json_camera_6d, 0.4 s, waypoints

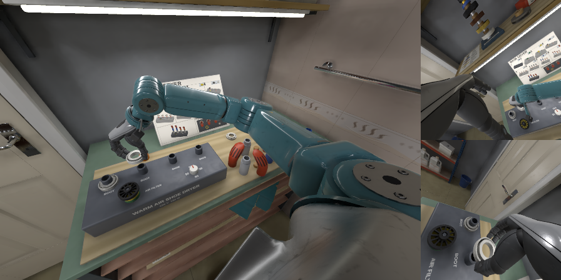R -247 48 448, 0 77 64, -99 -10 11, 51, tips 15 9 125, 22 75 125, 4 75 125. L -157 -176 123, 0 77 64, 67 48 -57, 96, tips 15 12 123, 21 -106 124, 4 -106 125. Base. Camera 493, 0 -77 -64
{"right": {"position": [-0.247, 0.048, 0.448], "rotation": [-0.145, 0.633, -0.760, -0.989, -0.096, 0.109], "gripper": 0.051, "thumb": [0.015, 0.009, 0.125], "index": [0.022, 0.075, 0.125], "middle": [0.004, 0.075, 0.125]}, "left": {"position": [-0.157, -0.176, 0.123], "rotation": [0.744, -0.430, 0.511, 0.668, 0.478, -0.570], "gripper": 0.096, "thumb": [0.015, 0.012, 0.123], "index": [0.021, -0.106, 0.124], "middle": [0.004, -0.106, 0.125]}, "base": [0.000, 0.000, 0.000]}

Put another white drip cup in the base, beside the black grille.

{"right": {"position": [-0.241, 0.047, 0.446], "rotation": [-0.144, 0.632, -0.762, -0.990, -0.091, 0.112], "gripper": 0.037, "thumb": [0.015, 0.014, 0.125], "index": [0.021, 0.071, 0.125], "middle": [0.004, 0.073, 0.125]}, "left": {"position": [-0.157, -0.176, 0.124], "rotation": [0.744, -0.430, 0.512, 0.668, 0.478, -0.570], "gripper": 0.096, "thumb": [0.015, 0.012, 0.123], "index": [0.021, -0.106, 0.124], "middle": [0.004, -0.106, 0.125]}, "base": [0.000, 0.000, 0.000]}
